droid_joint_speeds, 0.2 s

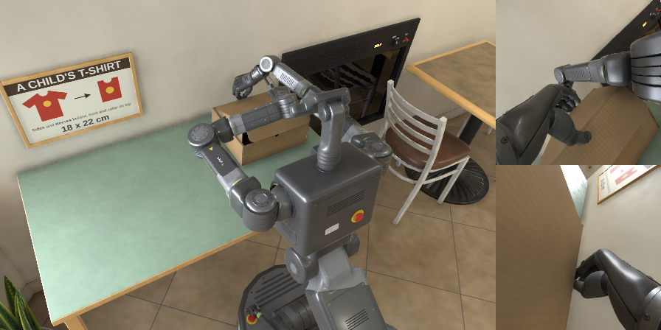R joints 93 13 -59 37 84 -68 -63, 740 -119 100, 30 -9 -95, 28 96 0, 0, tips 15 42 124, 21 53 125, 4 49 125, -12 51 122, -27 53 109. L joints 99 6 -71 112 37 -91 71, 470 -136 230, 38 -19 -91, -82 39 -42, 62, tips 15 -8 125, 21 -86 126, 4 -86 125, -13 -87 122, -28 -88 109. Torso joints 190. Base. Camera -514 648 1157, 59 -39 -71, -51 -86 4

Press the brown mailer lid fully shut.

[0.00, 0.00, 0.00, 0.00, 0.00, 0.00, 0.00, 1.00, 0.000, 0.000, 0.000, 0.000, 0.000, 0.000, 0.000, 0.000, 0.000, 0.000, 0.000, 0.000, 0.000, 0.000, 0.000, -0.11, 0.04, -0.17, 0.27, -0.36, -0.03, 0.19, 0.35, 0.000, 0.000, 0.000, 0.000, 0.000, 0.000, 0.000, 0.000, 0.000, 0.000, 0.000, 0.000, 0.000, 0.000, 0.000, 0.000, 0.000, 0.000, 0.00]
